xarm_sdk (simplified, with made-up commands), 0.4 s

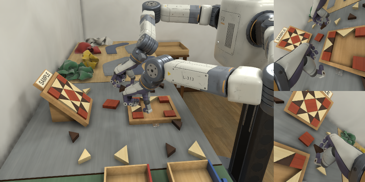R 564 -18 55, 0 1 -100, 99 -14 0, 13, tips 18 27 107, 17 66 108, 6 44 63, -10 41 57, -22 42 51. L 515 187 59, -1 -2 -100, -66 75 -1, 29, tips 16 -17 107, 16 -77 108, 6 -44 74, -10 -40 66, -21 -39 59. Camera 587 899 475, -8 -90 -43, -100 9 0
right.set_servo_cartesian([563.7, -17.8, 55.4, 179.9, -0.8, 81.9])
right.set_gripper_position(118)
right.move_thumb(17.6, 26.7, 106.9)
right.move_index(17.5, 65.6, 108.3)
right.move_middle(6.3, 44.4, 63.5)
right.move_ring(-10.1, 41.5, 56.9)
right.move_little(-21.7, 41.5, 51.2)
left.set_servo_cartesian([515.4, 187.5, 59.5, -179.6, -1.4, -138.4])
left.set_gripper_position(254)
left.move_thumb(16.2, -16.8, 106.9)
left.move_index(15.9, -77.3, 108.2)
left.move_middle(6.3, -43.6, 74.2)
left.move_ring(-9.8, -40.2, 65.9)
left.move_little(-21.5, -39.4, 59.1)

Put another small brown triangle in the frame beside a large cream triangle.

right.set_servo_cartesian([460.8, 26.9, 54.9, 180.3, 0.0, 55.4])
right.set_gripper_position(0)
right.move_thumb(17.6, 32.8, 104.4)
right.move_index(18.8, 59.3, 105.4)
right.move_middle(6.3, 44.6, 63.4)
right.move_ring(-10.1, 42.5, 55.9)
right.move_little(-21.4, 41.6, 50.8)
left.set_servo_cartesian([557.9, 294.0, 58.3, -180.1, -0.3, -109.1])
left.set_gripper_position(258)
left.move_thumb(16.1, -16.8, 106.9)
left.move_index(15.7, -77.4, 108.1)
left.move_middle(6.3, -43.6, 74.3)
left.move_ring(-9.8, -40.3, 66.1)
left.move_little(-20.7, -39.5, 59.4)
